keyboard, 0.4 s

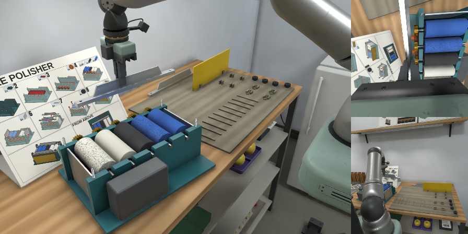R -162 357 799, -1 100 0, 67 1 -74, 5. Base. Camera 1408, 0 52 86, 100 0 0

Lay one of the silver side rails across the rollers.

> a27 f20 s74 e1 x4
